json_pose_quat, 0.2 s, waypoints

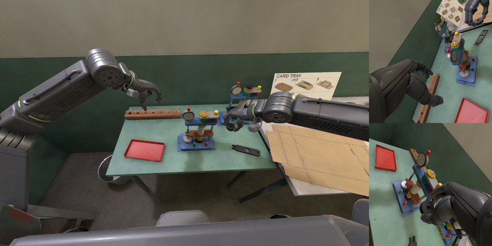R 447 -222 272, 0 1 -100, 84 53 0, 28, tips 13 18 104, 20 59 105, 5 58 105, -9 36 47, -18 35 43. L 507 105 363, 0 0 -100, -76 65 0, 56, tips 13 -5 105, 20 -73 105, 5 -73 105, -8 -33 55, -18 -33 50. Base. Head -3 50. Camera 130 -5 688, 64 -3 -77, -5 -100 0
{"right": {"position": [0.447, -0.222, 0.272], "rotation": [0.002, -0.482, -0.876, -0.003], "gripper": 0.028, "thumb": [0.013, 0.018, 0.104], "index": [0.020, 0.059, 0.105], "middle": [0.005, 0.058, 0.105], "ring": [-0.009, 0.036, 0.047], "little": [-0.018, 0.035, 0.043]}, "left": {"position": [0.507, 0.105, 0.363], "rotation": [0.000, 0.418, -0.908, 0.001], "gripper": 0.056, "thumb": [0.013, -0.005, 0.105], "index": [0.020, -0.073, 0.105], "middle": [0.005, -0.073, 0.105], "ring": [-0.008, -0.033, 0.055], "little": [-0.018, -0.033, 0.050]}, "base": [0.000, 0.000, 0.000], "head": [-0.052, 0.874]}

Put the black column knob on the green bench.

{"right": {"position": [0.435, -0.236, 0.210], "rotation": [0.000, -0.519, -0.855, 0.001], "gripper": 0.013, "thumb": [0.014, 0.035, 0.100], "index": [0.019, 0.049, 0.103], "middle": [0.005, 0.049, 0.101], "ring": [-0.009, 0.036, 0.046]}, "head": [-0.051, 0.874]}
